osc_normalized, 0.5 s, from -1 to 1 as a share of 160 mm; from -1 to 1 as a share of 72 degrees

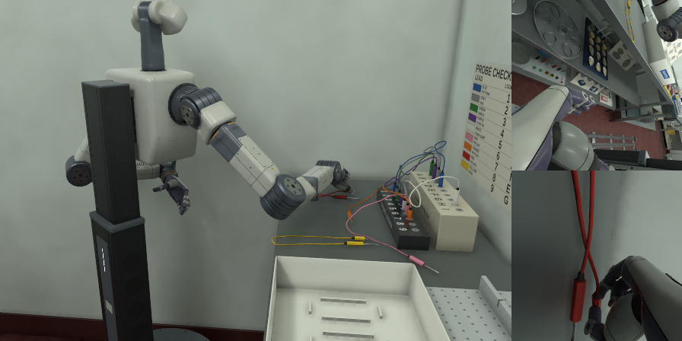R 631 -360 17, 74 -35 -58, 44 90 1, 1, tips 18 34 106, 18 58 107, 7 43 65, -10 41 58, -21 40 53. L 99 27 14, -83 -56 -3, -51 73 46, 96, tips 15 12 123, 21 -106 124, 4 -106 125, -13 -107 122, -28 -104 102. Base. Camera -656 -1246 591, 64 70 -31, 74 -67 1

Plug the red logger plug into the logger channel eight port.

[-0.173, -0.251, 0.594, 0.141, 0.001, -0.177, 1.00, -0.006, -0.031, 0.013, -0.007, 0.031, 0.014, 0.000, 0.007, -0.011, -0.005, 0.012, -0.011, -0.003, 0.008, -0.014, 0.000, 0.000, 0.000, 0.000, 0.000, 0.000, -1.00, 0.000, 0.000, 0.000, 0.000, 0.000, 0.000, 0.000, 0.000, 0.000, 0.000, 0.000, 0.000, 0.000, 0.000, 0.000, 0.000, 0.000, 0.000]
